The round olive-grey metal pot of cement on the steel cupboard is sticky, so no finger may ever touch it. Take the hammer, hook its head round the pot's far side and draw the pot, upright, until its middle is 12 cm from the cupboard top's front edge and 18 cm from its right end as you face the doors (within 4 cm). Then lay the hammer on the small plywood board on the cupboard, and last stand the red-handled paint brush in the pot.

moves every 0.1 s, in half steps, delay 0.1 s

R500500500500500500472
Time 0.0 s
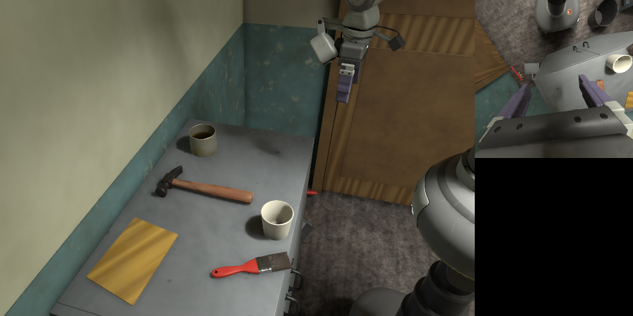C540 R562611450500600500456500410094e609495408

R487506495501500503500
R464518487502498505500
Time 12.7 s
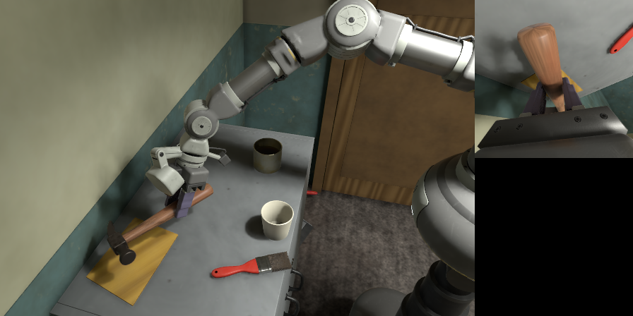C540 R454658391469591473567500425034e547570421

R476580483
R490564492
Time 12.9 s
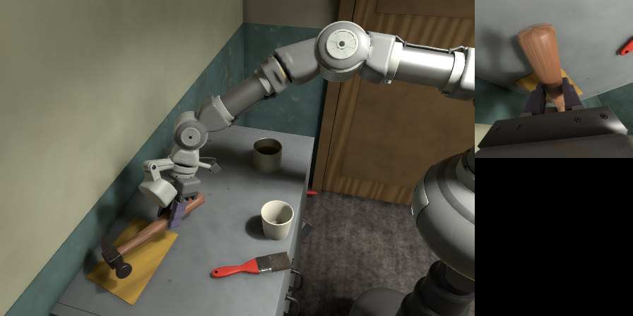C540 R451663390470591472569500428034e545575419

R498542495
hold
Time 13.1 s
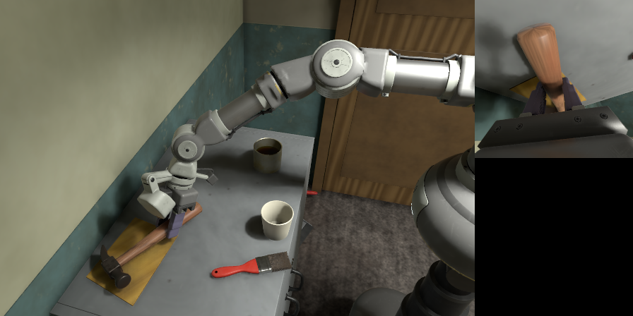C540 R450670389470591472569501428034e544581416

hold
R502500501
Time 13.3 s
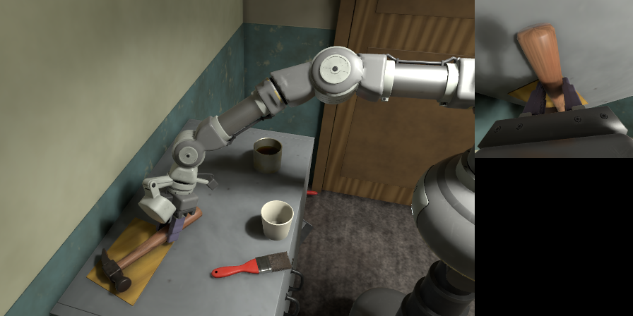C540 R450673389468590471569501428034e544583416

hold
hold
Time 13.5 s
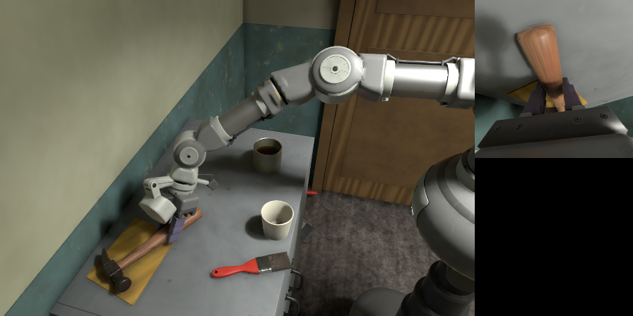C540 R450673389468590471569501428034e544583416

R503500499501498498522
hold
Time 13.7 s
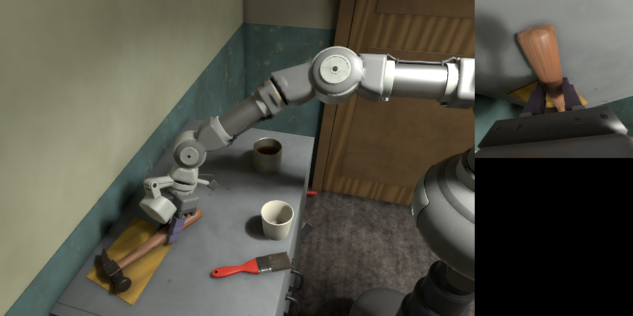C540 R450673389468590471569501428034e544583416

hold
hold
